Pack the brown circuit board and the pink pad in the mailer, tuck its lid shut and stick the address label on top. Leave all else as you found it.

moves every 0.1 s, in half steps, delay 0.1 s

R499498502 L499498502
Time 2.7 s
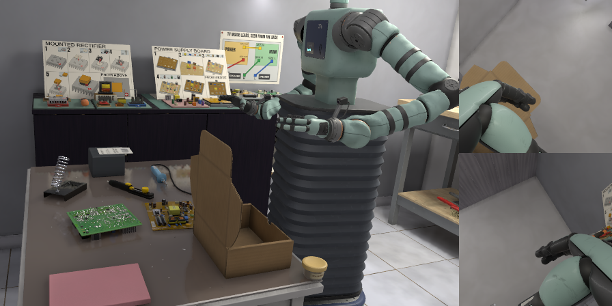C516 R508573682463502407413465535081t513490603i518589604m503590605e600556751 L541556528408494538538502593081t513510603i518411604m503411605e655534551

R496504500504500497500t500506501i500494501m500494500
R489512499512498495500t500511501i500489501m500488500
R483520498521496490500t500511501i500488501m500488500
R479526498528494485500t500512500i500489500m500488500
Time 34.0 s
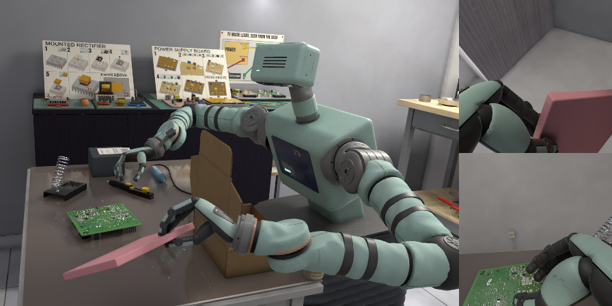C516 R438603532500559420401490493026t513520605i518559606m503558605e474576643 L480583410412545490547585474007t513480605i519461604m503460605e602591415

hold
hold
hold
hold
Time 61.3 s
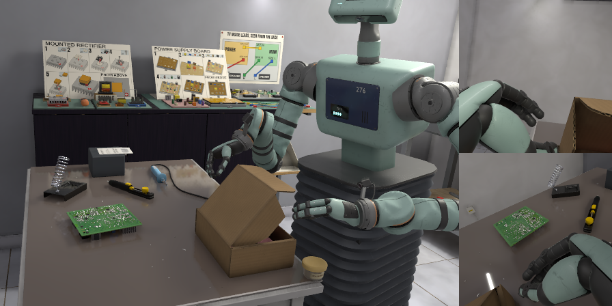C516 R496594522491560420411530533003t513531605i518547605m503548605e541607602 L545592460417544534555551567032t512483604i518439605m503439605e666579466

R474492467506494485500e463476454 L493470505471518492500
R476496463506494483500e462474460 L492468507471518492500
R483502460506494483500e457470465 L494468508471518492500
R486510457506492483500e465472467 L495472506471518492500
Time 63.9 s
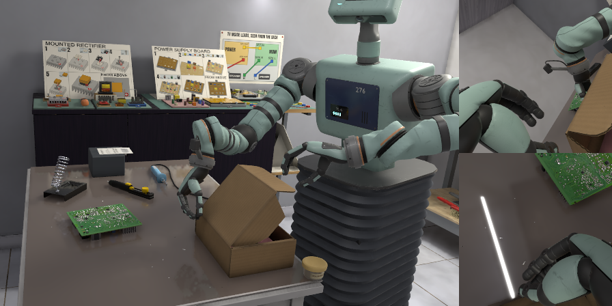C516 R488609487537567436428564526003t513531605i518547605m503547605e517583577 L540573463447584513582554481032t512483604i518439605m503439605e651526447

R503502504500498500500 L481496546500484504500
R504502505 L472492567499476506500
R507504504500498500500e493496505 L467490582499472506500e419464496
R507506504e487494507 L466492588500468504500
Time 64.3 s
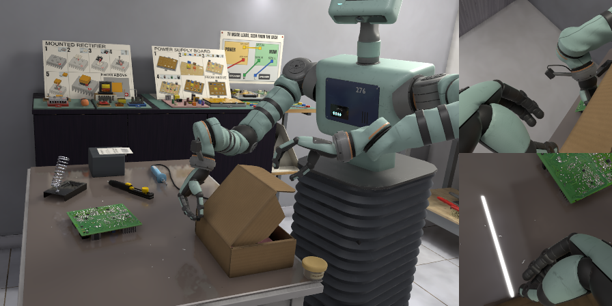C516 R489610487537567436428564525003t513531605i518547605m503547605e517583577 L535573474443582505582557493032t512483604i518439605m503439605e644521446

R505504503498498499500e490494506 L466496588498468504500
R505504503498498499500 L468506585497468505500
R509504505500498500500 L469514578499470506500
R511502505500498500500 L477520562500474504500
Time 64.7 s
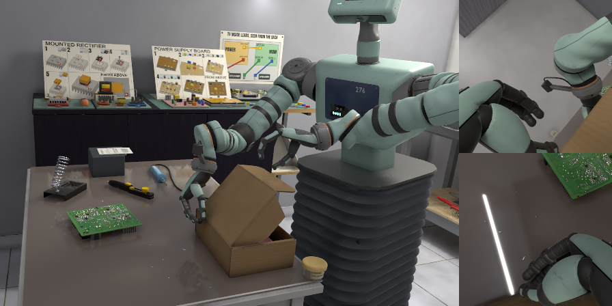C516 R490612487538567436427564524003t513531605i518547605m503547605e515583579 L527574494440580490578560514032t512483604i518439605m503439605e615524448

R511500505 L484524544498482504500e426554521
R509498505 L496538525498490504500e460550513
R507498504 L505552512e486552506
L511566505e493550505
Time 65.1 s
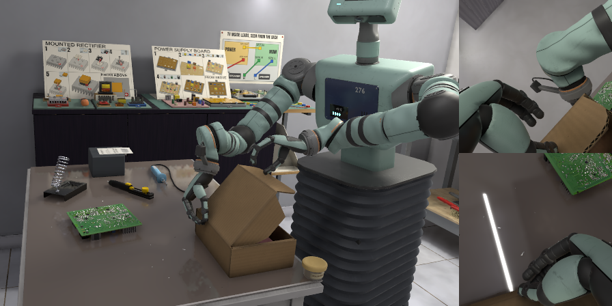C516 R492613488539567436427565524003t514532605i518547605m503547605e516584580 L525583499440578484576562520031t512482604i518439605m503439605e605536451

L509570505e495550506
Rt498499499 L502552501498500504500t501502501e496542507
L495534497497500510500
L498526499495500518500
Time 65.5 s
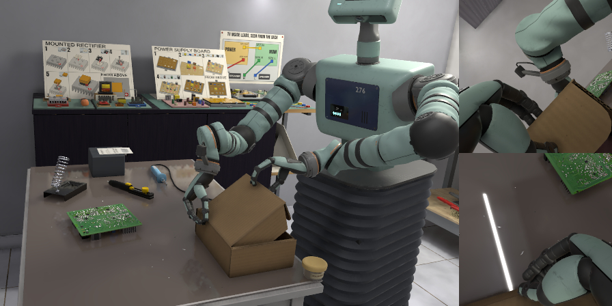C516 R492613488539567437427564524003t514532604i518547605m503547605e516584580 L526595500438576483574565520033t513484605i518438605m503439605e604546453

Rt498499500 L505524503494500524500
L509524505493500526500
Rt499501500i500498500 L509524505493500523500
L507522504495500518500e501534512
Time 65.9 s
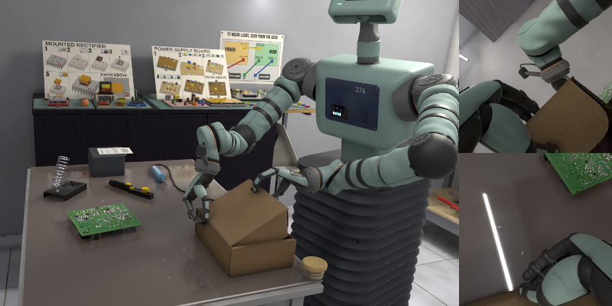C516 R492613488539567437427564524003t513532604i518547605m503547605e516584580 L527600500425563480561577516033t513484605i518438605m503438605e606557454

L504518505495500513500t500499500
L503510504i499501500
Lm501500500
Lt501499499
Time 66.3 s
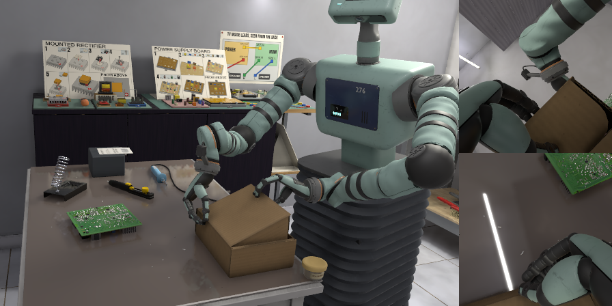C516 R492613488539567437427564524002t513532604i518545605m503547605e516584580 L528603501422559478557581515034t512484605i517437606m503438605e606561456

Rt499500500i500501500
Lt501498499
L502504501503500495500i500502499
L505508503504500488500t501499500
